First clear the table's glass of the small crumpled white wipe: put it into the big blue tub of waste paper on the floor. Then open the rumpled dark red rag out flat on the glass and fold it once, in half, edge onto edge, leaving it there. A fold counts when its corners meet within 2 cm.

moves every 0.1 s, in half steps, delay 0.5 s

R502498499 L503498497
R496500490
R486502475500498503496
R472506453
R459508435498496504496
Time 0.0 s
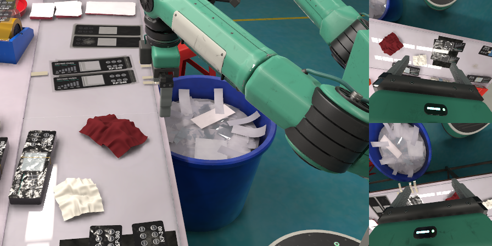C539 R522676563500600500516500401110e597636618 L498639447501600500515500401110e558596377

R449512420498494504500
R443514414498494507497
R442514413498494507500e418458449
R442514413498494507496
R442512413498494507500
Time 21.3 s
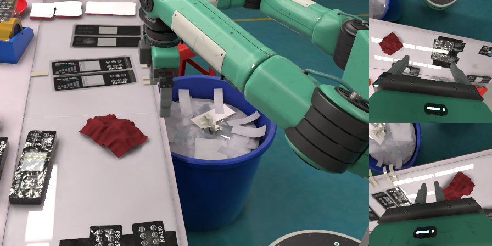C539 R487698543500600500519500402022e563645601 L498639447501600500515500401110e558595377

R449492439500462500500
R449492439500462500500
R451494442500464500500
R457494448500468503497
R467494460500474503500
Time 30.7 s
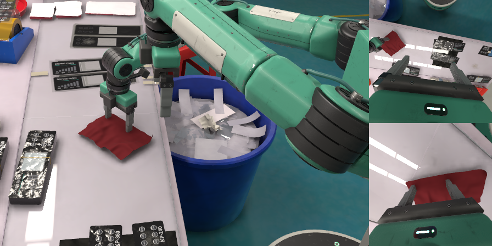C539 R464728530498600501577502436090e544656580 L498639447501600500515500401110e558595377

R509460492500500500475
R515470487499500498500
R521484484496500495472
R521494482496500495500
R523498480496500495472e499498498
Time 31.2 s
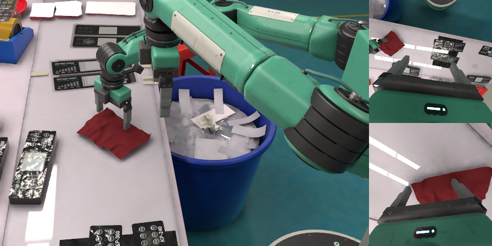C539 R460725533498600501577502437102e543655579 L497639447501600500515500401110e558595377

R523500480496500495500
R522500483496500495484
R519508486
R516516488497500497500
R509530492
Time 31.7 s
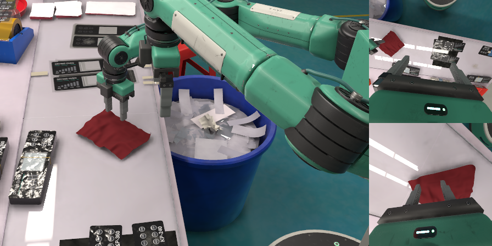C539 R465721529501600498577498437032e544654581 L498639447501600500515500401110e558595377

R506538495500500500520
R509528492501500502500
R518510487503500503528
R521504484503500503500
R522506483503500503524
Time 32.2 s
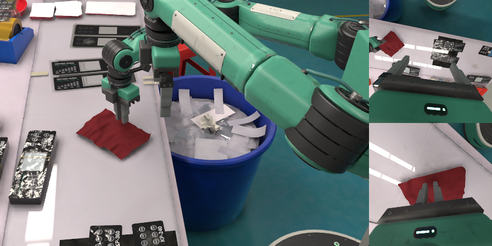C539 R469724526504600495577494437016e544656581 L498639447501600500515500401110e558595377

R522504483
R522504483502500499524
R524504482
R524500482499500498509
R519490486
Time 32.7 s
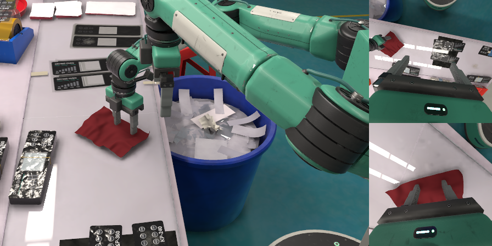C539 R473728523501600497577497437079e545657582 L498639447501600500515500401110e558595377

R511474491499500498500e496484498
R505460493e496480498
R505456496
R504472499
hold
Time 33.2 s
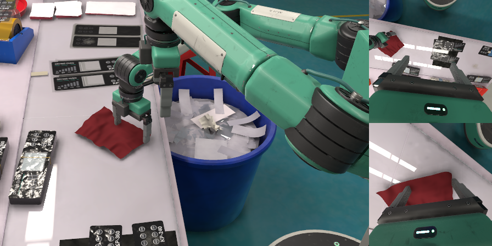C539 R478728519501600498577498436110e546657583 L498639447501600500515500401110e558596377

hold
R490498495500500500490
R481498490500500500467
R468498485499500498500
R459498480499500498468
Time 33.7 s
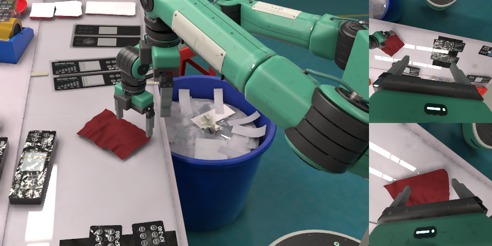C539 R478721519502600498577498436110e546654584 L498639447501600500515500401110e558595377

R449498478499500498500
R446498478499500498472
R449498478499500498500
R452500478499500498484
R460506482
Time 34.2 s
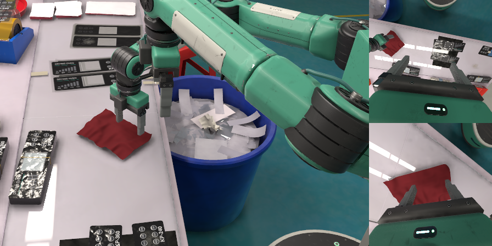C539 R473721517503600497577496436067e542654578 L498639447501600500515500401110e558595377

R473516487e481506458
R486532493e492512473
R496538495498500501520e494518481
R508528493501500502500
R515510487503500503530
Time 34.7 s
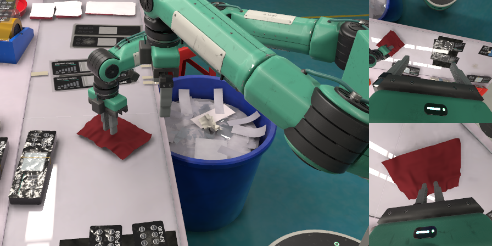C539 R459721511505600496577494437016e534656564 L498639447501600500515500401110e558595377

R521506484503500503500
R524506485503500503524
R524506482
R522504483500500500525
R524504482
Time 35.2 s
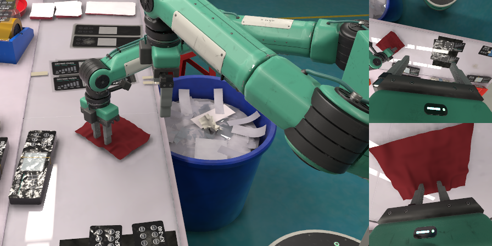C539 R457728509504600496577495436046e533658561 L498639447501600500515500401110e558595377

R524502485499500498509
R519490486
R513476491499500498490
R503462497
R495460507501500502476
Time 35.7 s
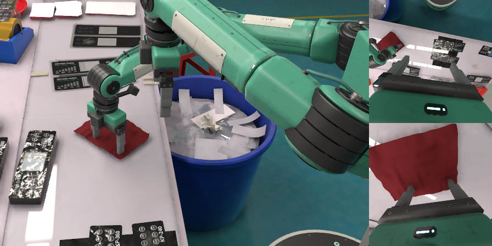C539 R462728505501600498577498437104e534658564 L498639447501600500515500401110e558596377

R488472511
R485486513503500503473
R482494516504500505500
R480498517505500506472
R482500516505500506500
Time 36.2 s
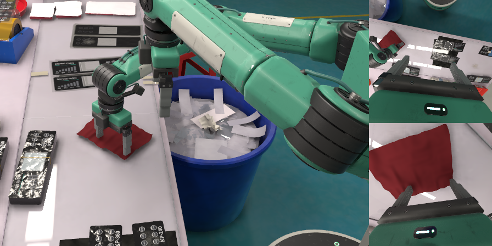C539 R464723503501600498577498437090e535655565 L498639447501600500515500401110e558595377

R483502515504500505485
R486506512503500503500
R489516509503502503500
R495530504e498512489
R497538503500500500520e494512484
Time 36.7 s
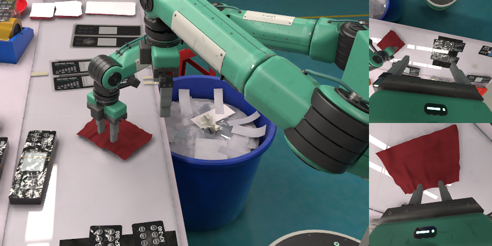C539 R459721507497600501577503437028e534655565 L498639447501600500515500401110e558595377

R494526505e494510484
R488510511499500498536
R485506516497500497500
R485506516497500497524
R483506517
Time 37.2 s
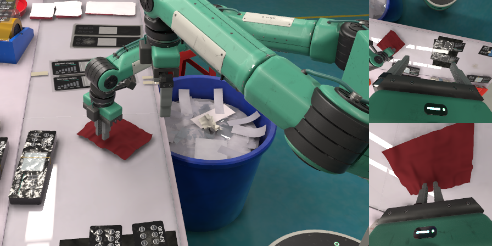C539 R456726510495600503577506436016e534656563 L498639447501600500515500401110e558595377

R482506516500500500525
R482504519
R483502517501500502508
R488490513
R492476507
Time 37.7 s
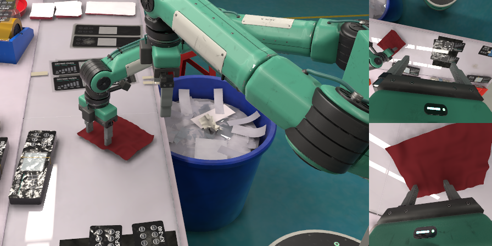C539 R452728513498600501577502436081e533657560 L498639447501600500515500401110e558595377

R497460503
R502458499
R503470497
hold
hold
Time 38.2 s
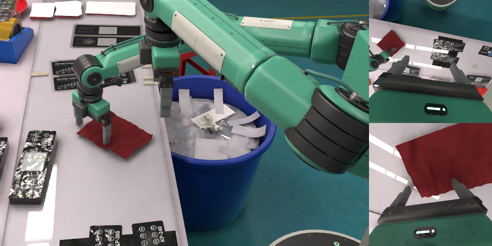C539 R447727517499600501577501436110e532657558 L497639447501600500515500401110e558595377

hold
R520498496499498498500
R540496488499496498500
R564494481497494497500e515496538
R581494474497494497500
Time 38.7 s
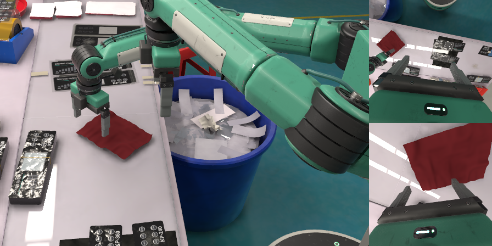C539 R447721517498600501577502436110e532654559 L498639447501600500515500401110e558595377

R593494472496494495500
R593498472496492493500
R575510477498492494500
R551524482
R530534492499496498500
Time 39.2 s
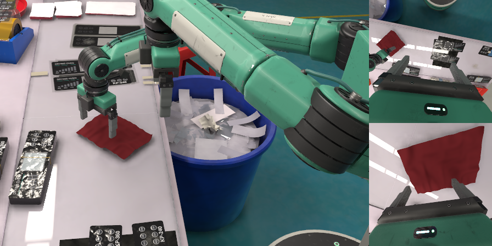C539 R456720515499600500579500439110e536654568 L498639447501600500515500401110e558596377

R521536503499492498500
R530524516499482498500e513504518
R546508529500472500500
R556504533500466500500
R557502535500464500500
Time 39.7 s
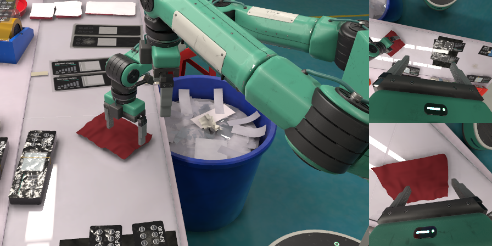C539 R475724509502600498582497443110e541656576 L498639447501600500515500401110e558596377

R557502535502464499500
R557502535500464497500
R557502535500464497500
R559502534500464497500
R559502534502464499500
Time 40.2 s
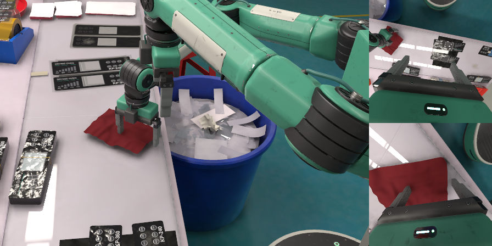C539 R484728515502600498593497462110e548656586 L498639447501600500515500401110e558595377

R557502535502466499500
R549502532500470497500e535492531
R540502524500476497500e523488520
R523502511500486497500e511494509
hold
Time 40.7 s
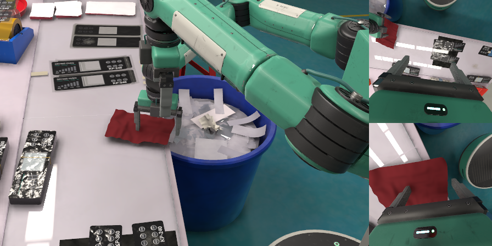C539 R499728525502600499600498494110e559655597 L498639447501600500515500401110e558595377

hold
hold
R503504500500500506500
R502510499498500515500
R500514500497502524500
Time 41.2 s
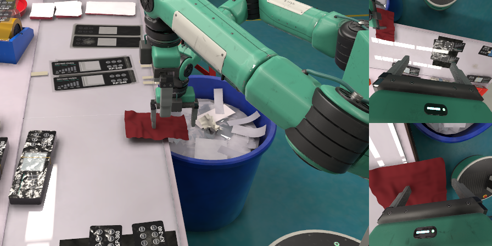C539 R508728531502600499599499515110e565653602 L498639447501600500515500401110e558595377

R498518501496502532500
R497520500495500537500
R497520500495500537500
R496520498495500537500
R494518500496500538500
